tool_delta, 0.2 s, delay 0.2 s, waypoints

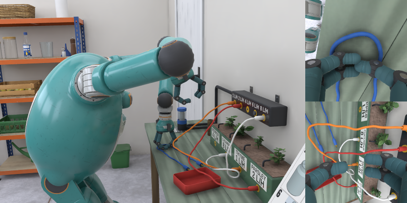R 153 224 1093, 43 89 17, 87 -46 19, 24, tips 0 -21 130, 12 20 131, -12 20 131. L 45 499 1292, -1 100 -2, 92 2 40, 0, tips 0 6 128, 12 -2 129, -12 -1 129. Base. Camera 497, -1 20 98, 100 3 0

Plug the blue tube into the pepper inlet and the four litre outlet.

R500500500500501499499t500500500i500500500m500500500 L508502501500500500500t500497499i500502499m500502499 B500500500
